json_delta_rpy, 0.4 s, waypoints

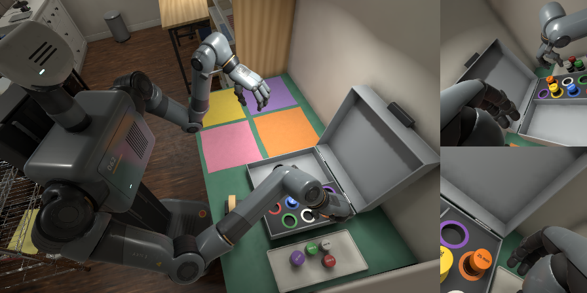R 706 -50 879, 3 -14 -99, 99 14 1, 47, tips 16 15 124, 26 78 125, 6 78 125, -13 40 66. L 462 257 1059, 16 -7 -98, -89 42 -17, 48, tips 16 -15 123, 26 -79 125, 6 -80 125, -15 -79 121. Base. Camera 495 -309 1599, -18 57 -80, 98 13 -13

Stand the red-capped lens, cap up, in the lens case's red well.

{"right": {"position": {"x": 7.0, "y": -113.0, "z": -28.1}, "rotation": {"roll": -1.7, "pitch": -0.2, "yaw": -3.0}, "thumb": {"thumb_x": 0.0, "thumb_y": 1.1, "thumb_z": 0.0}, "index": {"index_x": 0.2, "index_y": -1.0, "index_z": 0.0}, "middle": {"middle_x": 0.0, "middle_y": -1.0, "middle_z": 0.0}, "ring": {"ring_x": -0.2, "ring_y": 0.0, "ring_z": -0.7}}, "left": {"position": {"x": 0.0, "y": -0.4, "z": 0.2}, "thumb": {"thumb_x": 0.1, "thumb_y": 0.3, "thumb_z": 0.0}, "index": {"index_x": -0.2, "index_y": 0.5, "index_z": 0.0}, "middle": {"middle_x": 0.0, "middle_y": 0.6, "middle_z": 0.0}, "ring": {"ring_x": 0.2, "ring_y": 0.5, "ring_z": 0.1}}}
